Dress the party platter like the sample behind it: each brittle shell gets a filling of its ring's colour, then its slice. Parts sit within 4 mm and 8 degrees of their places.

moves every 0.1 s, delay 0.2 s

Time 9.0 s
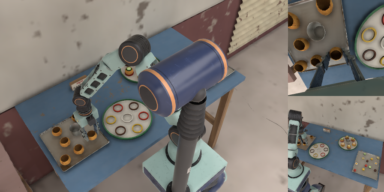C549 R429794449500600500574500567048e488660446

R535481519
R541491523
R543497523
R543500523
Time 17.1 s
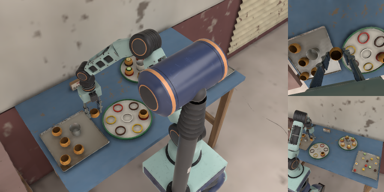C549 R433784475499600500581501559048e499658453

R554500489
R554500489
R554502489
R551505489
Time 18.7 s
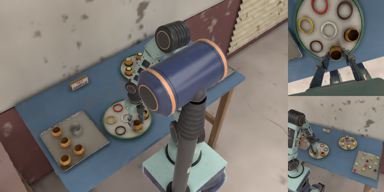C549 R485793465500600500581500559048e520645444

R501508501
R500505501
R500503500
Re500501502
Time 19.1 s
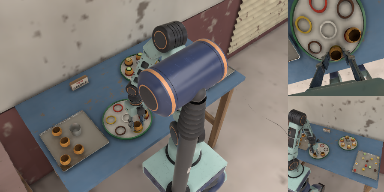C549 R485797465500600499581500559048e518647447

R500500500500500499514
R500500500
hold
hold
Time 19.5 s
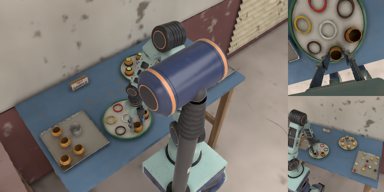C549 R485798465500600500581500559048e517648448

R500499500
R500492500
R498483499
R489476495
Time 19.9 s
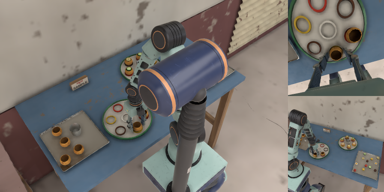C549 R485798465501600500581500559062e517648448

R476475489
R463483483500503500500
R454492479500507500500
R450498477500509500500e475507500
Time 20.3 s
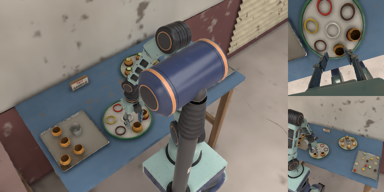C549 R480788463501600500581500558062e520643441

R449499477500509501500
R450500477500509501500
R449500477500509501500
R450500478499508501500
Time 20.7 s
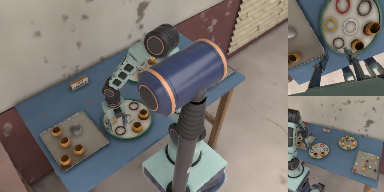C549 R459786453501600500588499548062e510645439

R451500478499508501500
R451501477500509501500
R451501477500509501500
R455502479500509501500
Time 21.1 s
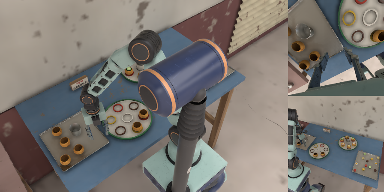C549 R437786443501600500593499536062e496651437

R462505483500508501500
R475509489500507501500e481514498
R488510495500507501500e489510501
R496506498
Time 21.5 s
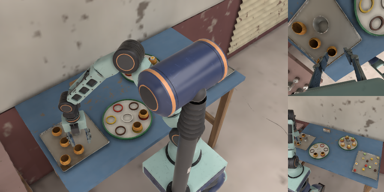C549 R418787433501600500597499523062e483658433

hold
hold
R500500501500500500500
hold
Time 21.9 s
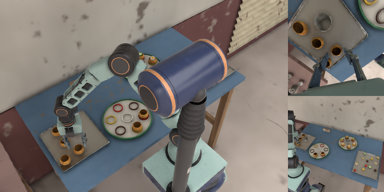C549 R415790432500600500598500517062e480661433

R500502500
R501510500
R501518500
R500519499
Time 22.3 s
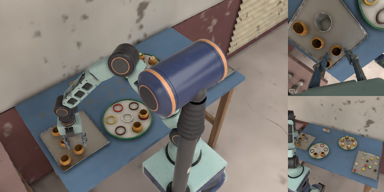C549 R415790432500600500599500517062e479661434

R500516499
R501510500
R501505500
R500502500
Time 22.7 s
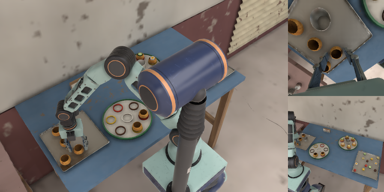C549 R415798431500600500599500517062e476664434

hold
hold
R500500500500500500485
hold
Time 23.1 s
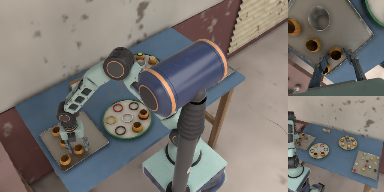C549 R415799432500600500599500517062e475665434

hold
hold
R500498500
R500491500
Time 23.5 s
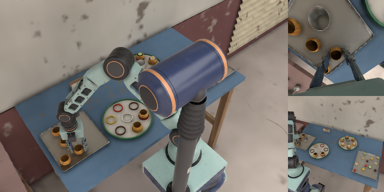C549 R415799432500600500599500517048e475665434

R501483501
R505473506
R512467512
R522473523
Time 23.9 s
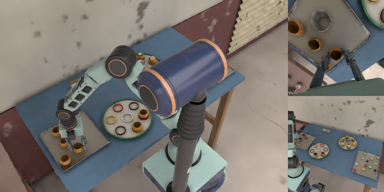C549 R415794432500600500598500517048e477663434

R531483534
R536492539
R537498540
R537500540e524494516
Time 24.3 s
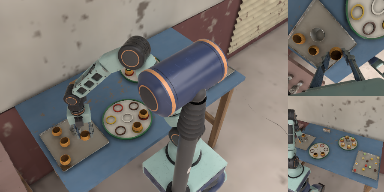C549 R426784444500600500598500517048e489655436

R537500540e524495516
R537500540
R537500540
R537501540
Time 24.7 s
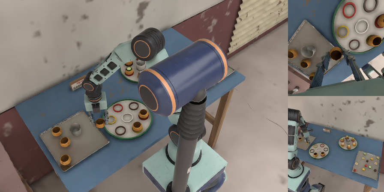C549 R442784462500600500598500517048e500651442

R538501541
R537500540
R537500540
R537502540
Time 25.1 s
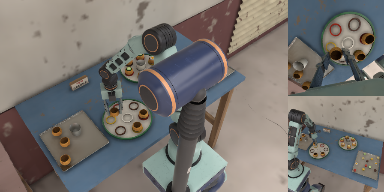C549 R458784479500600499598500517048e509650448

R536505539e519506517
R531512534e515510520
R525518526
R514520515
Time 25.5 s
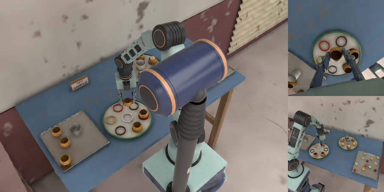C549 R474785497500600499599500517048e518652454

R505517506
R501509501
hold
hold
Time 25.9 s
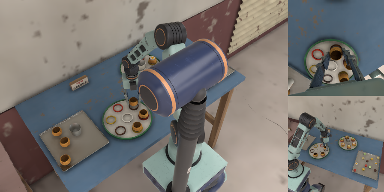C549 R479793503500600499598500517048e520656461

R499500500
R500501500
R500505500
R500509499
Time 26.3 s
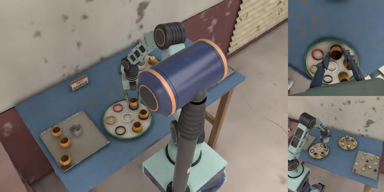C549 R479793503500600500598500517048e519657461

R500509500
R501508500
R501505500
R500502499
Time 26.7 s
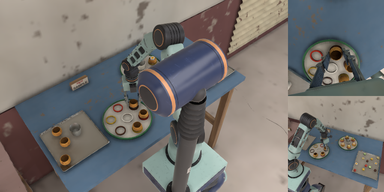C549 R479797502500600500599500517048e518658463

hold
R500500500500500500514
hold
hold
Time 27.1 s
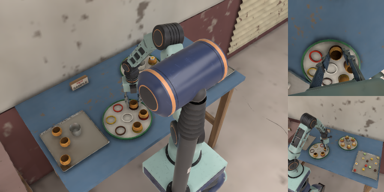C549 R479798502500600500599500517048e518659463

hold
R500499500
R500492500
R498484499
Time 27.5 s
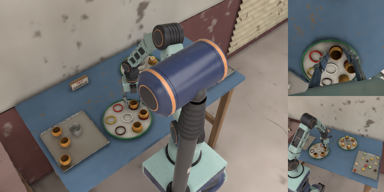C549 R479798502500600500599500517062e518659463

R489477492
R478476484
R467483476
R459491471
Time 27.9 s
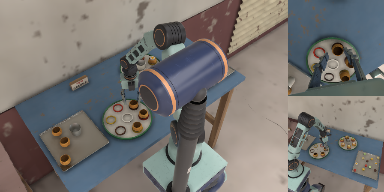C549 R476790500500600500599500517062e519655460

R454497469500499500500
R455499469e477503493
R455500468e477505494
R456500468
